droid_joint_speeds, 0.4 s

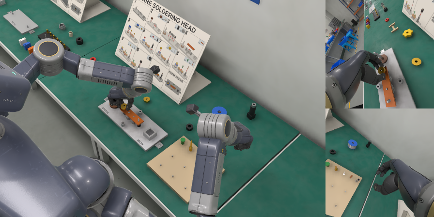R joints 76 75 -61 104 60 -91 31, 478 -396 191, 0 0 -100, 97 -26 0, 30, tips 15 24 124, 24 69 125, 6 69 125, -10 40 66, -22 39 59. L joints -5 91 -106 56 78 -107 144, 539 53 58, -1 0 -100, -9 -100 0, 18, tips 16 -31 124, 24 -64 125, 6 -63 125, -10 -40 63, -21 -39 57. Torso joints 509. Base. Camera -175 -587 1097, 56 37 -74, 54 -84 0

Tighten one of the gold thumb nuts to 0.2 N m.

[-0.01, 0.01, 0.01, -0.01, 0.01, -0.01, 0.00, 0.68, 0.000, 0.000, 0.000, 0.000, 0.000, 0.000, 0.000, 0.000, 0.000, 0.000, 0.000, 0.000, 0.000, 0.000, 0.000, 0.56, 0.28, -0.20, 1.15, -0.55, 0.96, -1.14, 0.96, -0.003, -0.002, 0.001, 0.000, 0.004, -0.001, 0.000, 0.005, -0.002, 0.000, 0.000, -0.010, -0.001, -0.001, -0.007, -0.005, 0.000, 0.000, 0.000]
